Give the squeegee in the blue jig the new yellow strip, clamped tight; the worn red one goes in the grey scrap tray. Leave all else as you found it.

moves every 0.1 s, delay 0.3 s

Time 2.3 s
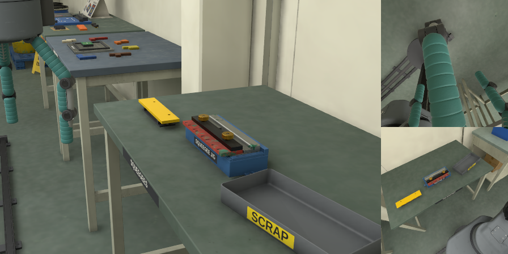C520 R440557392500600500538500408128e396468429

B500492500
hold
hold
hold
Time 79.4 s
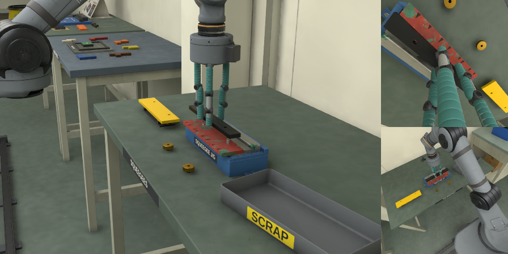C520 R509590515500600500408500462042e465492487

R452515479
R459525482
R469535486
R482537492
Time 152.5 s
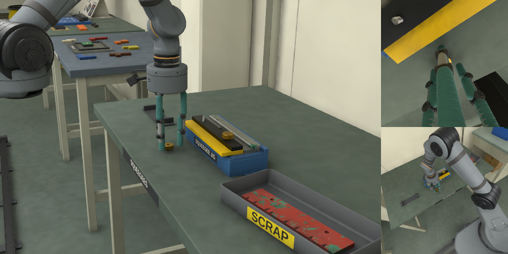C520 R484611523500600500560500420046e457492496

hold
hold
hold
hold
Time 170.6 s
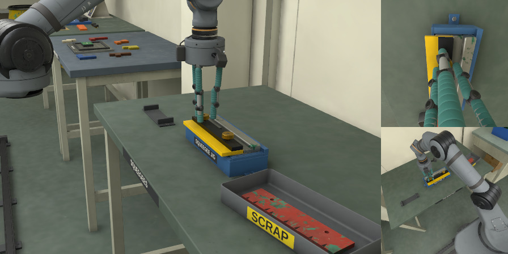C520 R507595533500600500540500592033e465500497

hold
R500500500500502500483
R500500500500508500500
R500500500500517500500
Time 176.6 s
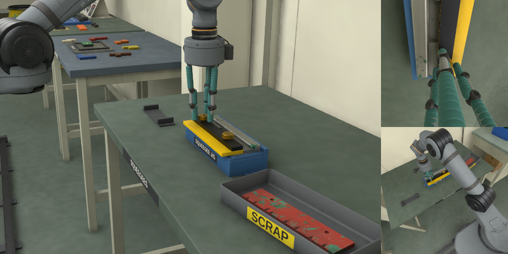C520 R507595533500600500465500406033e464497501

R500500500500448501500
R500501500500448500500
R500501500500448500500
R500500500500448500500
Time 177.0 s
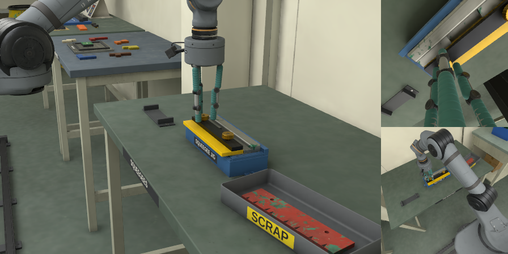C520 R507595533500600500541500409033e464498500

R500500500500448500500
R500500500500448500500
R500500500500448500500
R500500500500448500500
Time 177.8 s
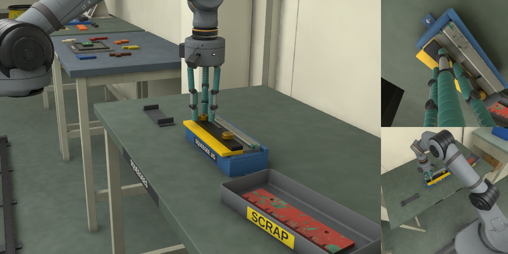C520 R507595533500600500588500547033e465499498

hold
hold
R500500500
R500500500500501500483
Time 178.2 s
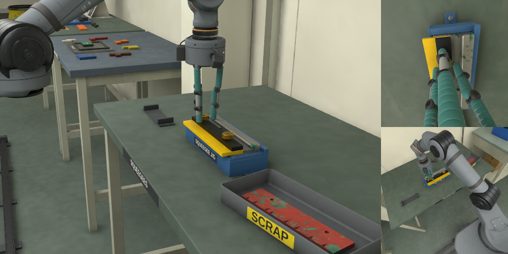C520 R507595533499600500549500587033e465500498

R500500500500508500500
R500500500500518500500
R500500500500534500500e500501499
R500500500500548500500
R500500500500555500500
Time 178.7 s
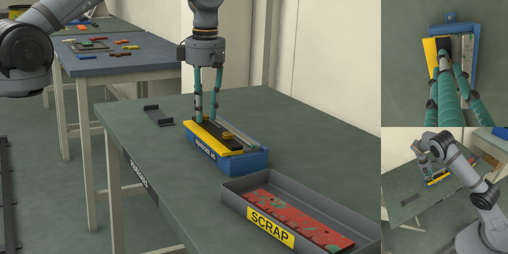C520 R507595533499600500553500585028e465500498

R500500500500556500500
R500500500500556500500
R500500500500556500500
R500500500500556500500
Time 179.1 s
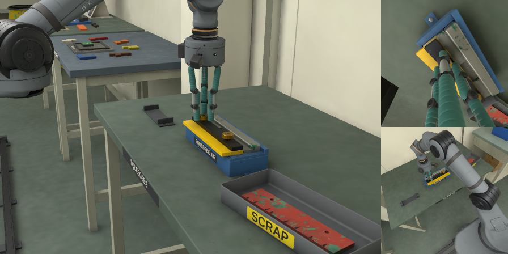C520 R507595533500600501593500537025e465500498

R500500500500554500500
R500500500500541500500
R500500500500527500500
R500500500500520500500
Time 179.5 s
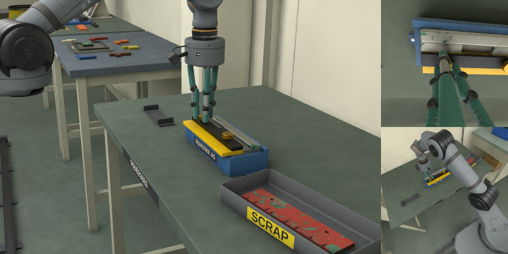C520 R507595533500600500590500456025e465499499

R500500500500519500500
R500500500500518500500
R500500500500521500500
R500500500500534500500
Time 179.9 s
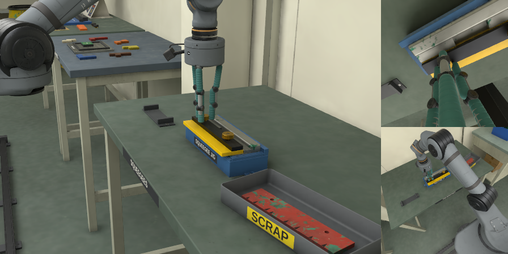C520 R507595533500600500559500419025e464498499

R500500500500548500500e501501499
R500500500500555500500
R500500500500553500500
R500500500500541500500
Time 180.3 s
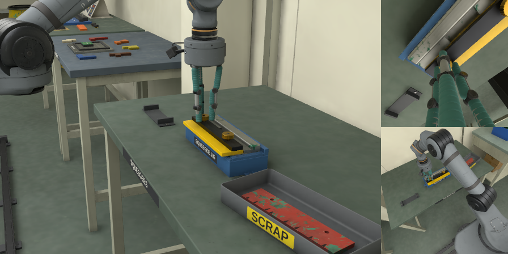C520 R507595533500600500526500403025e464498500

R500500500500527500500
R500500500500520500500
R500500500500519500500
R500500500500519500500
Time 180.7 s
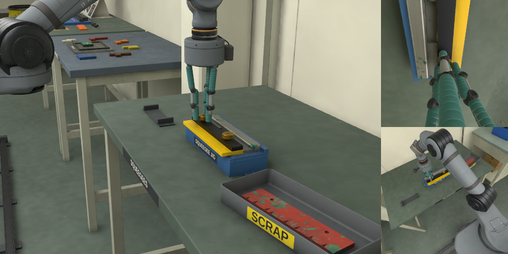C520 R507596533500600500455500411025e464498500

R500500500500521500500
R500500500500533500500
R500500500500547500500
R500500500500555500500
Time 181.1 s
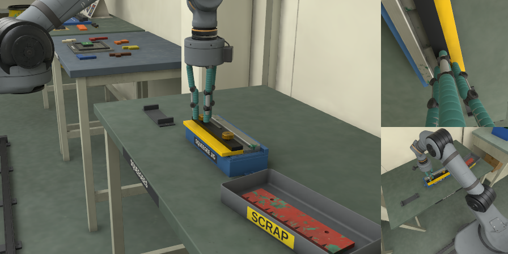C520 R507596533500600500431500428025e464497501

R501500500500554500500
R501500500500541500500
R501500500500527499500
R501500500500520499500
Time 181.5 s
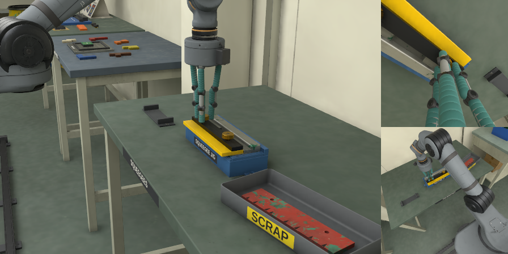C520 R507596533500600500402500482025e464497502

R501500500500518500500
R501500500500518500500
R500500500500521500500
R500500500500534500500
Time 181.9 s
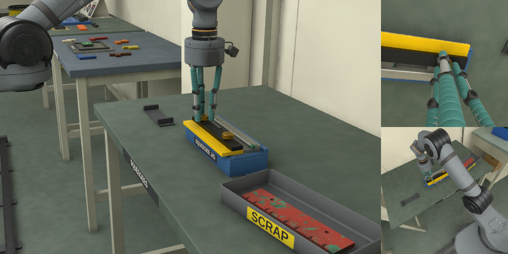C520 R507596533500600500405500530025e464497503

R500500500500544499500
R500500500500532499500
R500500499500512500500
R500500499500502500500
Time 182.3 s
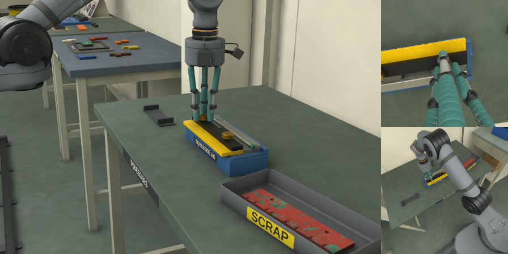C520 R507596533499600500422500562025e463496503

hold
hold
R500500499500492500510
R500500499500482500508
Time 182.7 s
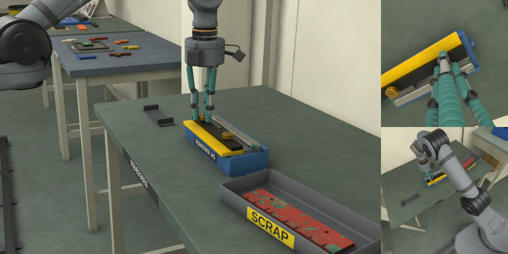C520 R507596533500600500443500582025e463496504

R500500499500466500500
R500500501500451500500
R500500502500444500500
R500500500500444500500
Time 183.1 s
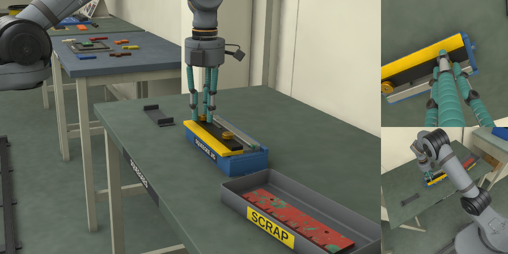C520 R507596532500600500429500570033e463496504

R500499500500444500500
R500499500500444500500
R500500500500444500500
R500501500500444501500
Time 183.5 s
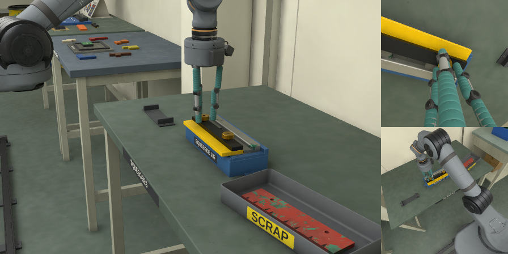C520 R507596533500600499400500497033e463496503

R500500500500443501500
R500500500500443500500
R500500500500444500500
R500500500500444500500
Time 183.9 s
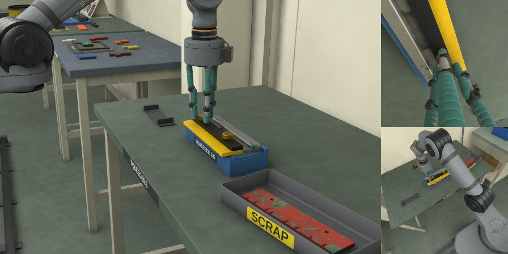C520 R507596533500600500435500424033e464497501

R501500500500444501500
R500500500500444501500
R500500500500444500500
R500500500500444500500e501504495
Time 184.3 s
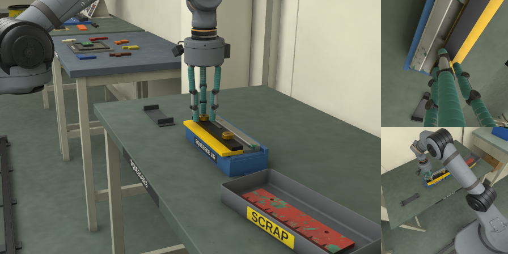C520 R507596533501600500514500401033e464497500

R500500500500444500500
R500500499500444500500
R500500500500443500500
R500500500500443500500
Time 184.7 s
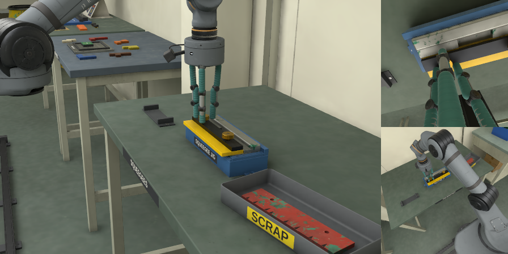C520 R507596533500600500583500444033e465498499

R500500500499444500500
R500500500499444500500
R500500500500444500500
R500500500500448501500
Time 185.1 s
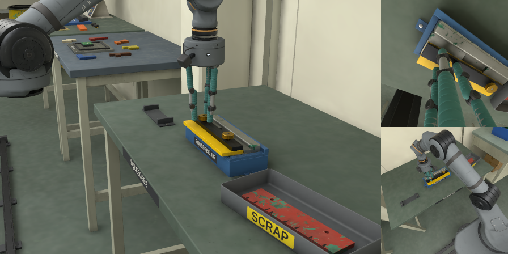C520 R507595533500600501597500524033e465499498

R500500500500467500500
R500501500500488500500
R499500500500498500500
R500500500
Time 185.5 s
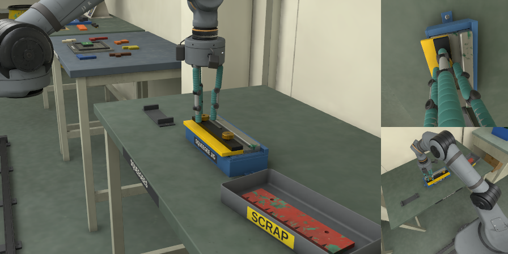C520 R507595533500600500558500581033e465500498

R500500500500502500483
R500500500500508500500
R500500500500517500500
R500500500500534500500
R500500500500548500500
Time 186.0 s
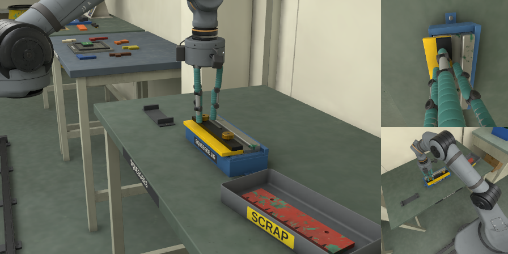C520 R507596533500600500550500587033e465500498

R500500500500555500500
R500500500500556500500
R500500500500556500500
R500500500500554500500
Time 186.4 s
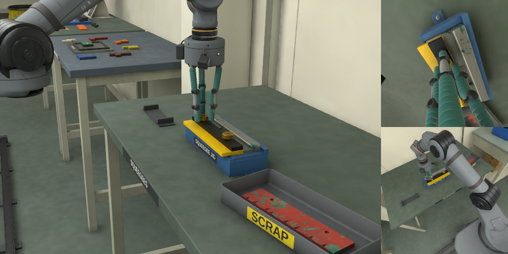C520 R507596533500600500583500555025e465499498

R500500500500541500500
R500500500500527500500e501502498
R500500500500520500500
R500500500500519500500
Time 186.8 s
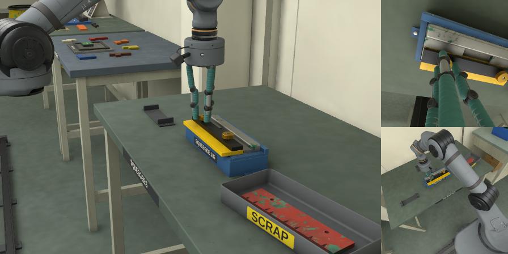C520 R507596533500600500597500477025e465499499

R500500500500519500500
R500500500500521500500
R500500500500533500500
R500500500500548500500
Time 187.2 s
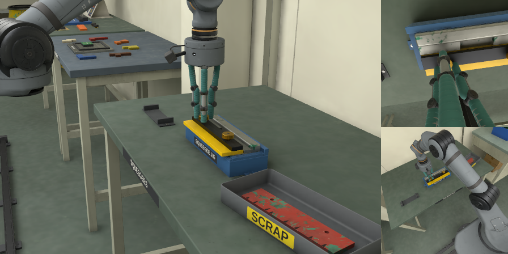C520 R507596533500600500583500444025e465499499

R500500500500555500500
R500500500500556500500
R499500500500556500500
R499500500500556500500
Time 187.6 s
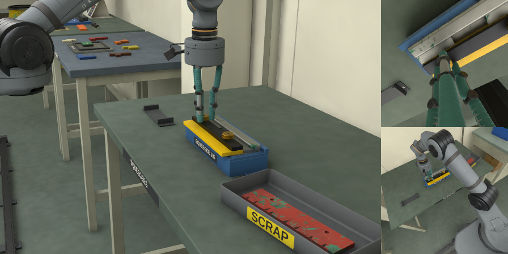C520 R507596533500600500555500417025e465499499

R499500500500557500500
R499500500500557500500
R499500500500556499500
R499500500500556499500
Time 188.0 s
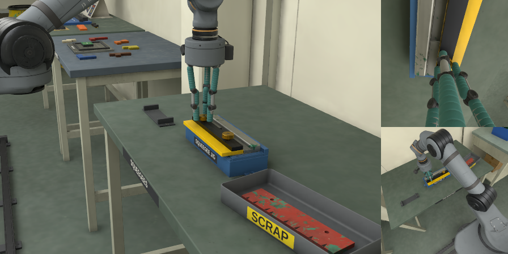C520 R507596533500600500466500406025e465498500

R499500500500557500500
R499500500500554500500
R500500500500486500500
hold
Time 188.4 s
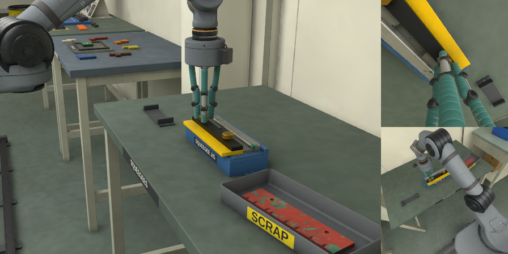C520 R507596533500600500407500462025e464497502

hold
hold
hold
R501500500500505500500
